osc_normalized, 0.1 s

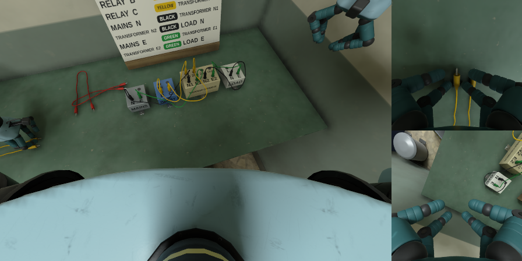R 460 -332 324, 0 0 -100, 68 73 0, 33, tips 19 -24 109, 19 24 109, -19 17 131, -19 -17 131. L 311 665 18, 0 0 -100, -96 -27 0, 32, tips 19 24 109, 19 -24 109, -19 -17 131, -19 16 131. Base. Head 0 68. Camera 111 1 592, 38 0 -93, 0 -100 0

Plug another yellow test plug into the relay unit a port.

[0.000, 0.000, 0.000, 0.000, 0.000, 0.000, 0.42, 0.000, 0.000, 0.000, 0.000, 0.000, 0.000, 0.000, 0.000, 0.000, 0.000, 0.000, 0.000, 0.001, 0.001, -0.002, 0.000, 0.000, 0.000, 0.43, 0.000, 0.000, 0.000, 0.000, 0.000, 0.000, 0.000, 0.000, 0.000, 0.000, 0.000, 0.000, 0.000, 0.000, 0.000, 0.000, 0.000]
